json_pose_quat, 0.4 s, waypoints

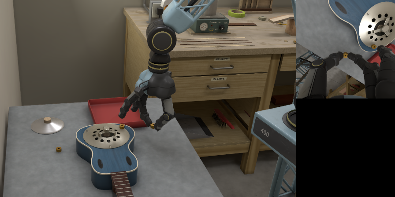R 469 -233 122, 1 0 -100, 43 -90 0, 11, tips 0 -19 176, 30 101 173, 0 16 178, -30 101 174. Camera 1017 730 780, -42 -78 -46, -89 45 7
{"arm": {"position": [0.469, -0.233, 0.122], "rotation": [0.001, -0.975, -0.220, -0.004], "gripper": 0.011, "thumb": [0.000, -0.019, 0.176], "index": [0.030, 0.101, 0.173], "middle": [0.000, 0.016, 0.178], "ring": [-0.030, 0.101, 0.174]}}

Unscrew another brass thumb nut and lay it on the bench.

{"arm": {"position": [0.450, -0.233, 0.050], "rotation": [0.002, -0.999, 0.036, -0.004], "gripper": 0.000, "thumb": [0.000, -0.014, 0.174], "index": [0.030, 0.100, 0.174], "middle": [0.000, 0.008, 0.175]}}
